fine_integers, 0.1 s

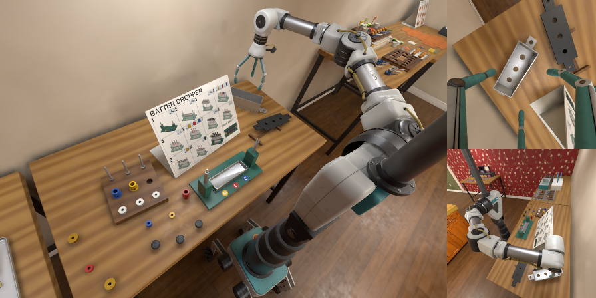R 693 -246 1035, -1 1 -100, -65 76 1, 130, tips 0 -71 200, 62 36 200, -62 35 200. Base. Camera 0 430 1627, 48 -41 -78, -51 -85 13
69320,-24583,103522,10781,-29427,-178,12966,0,-7137,19980,6167,3561,19966,-6169,3537,19980,0,0,0

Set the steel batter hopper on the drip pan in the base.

70132,-25227,97862,10594,-29564,5,13014,0,-7157,19977,6164,3616,19953,-6202,3549,19976,0,-1,0
